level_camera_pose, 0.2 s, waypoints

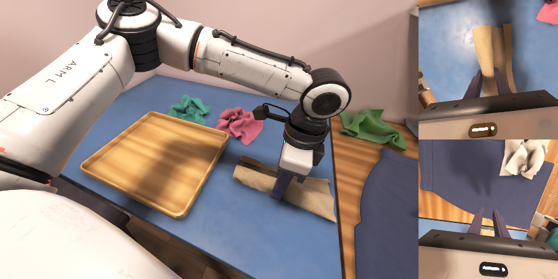R 414 286 154, 0 100 0, -42 0 -91, 27. L 172 384 244, 0 100 0, 42 0 91, 34. Base. Head 32 42. Camera 397, 0 67 74, 100 0 0
R604572289500600500458500409027 L543596311500600500542500591034 B500500500 E500500

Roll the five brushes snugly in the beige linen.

L543596311500600500542500591033 E501500
